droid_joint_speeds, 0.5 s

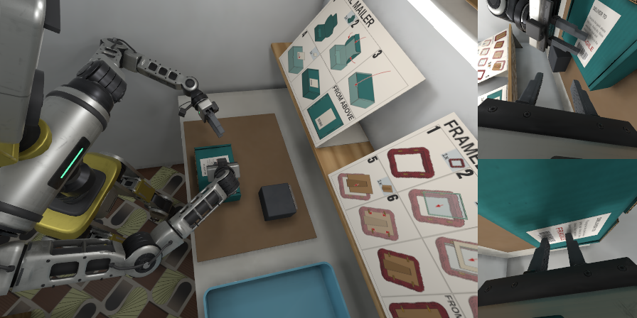R joints 52 -16 -67 54 76 -67 -62, 372 251 94, -26 62 -74, -90 -43 -4, 29. L joints -58 49 37 120 129 -34 0, 340 343 172, 75 -56 -34, -17 33 -93, 50. Torso joints 449. Base. Camera 467 -126 865, -4 48 -88, 96 25 10

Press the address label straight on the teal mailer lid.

[0.02, -0.12, -0.07, -0.13, 0.02, 0.08, 0.01, 0.74, 0.00, 0.00, 0.00, 0.00, 0.00, 0.00, 0.00, 0.54, 0.001, 0.000, 0.000, 0.000]
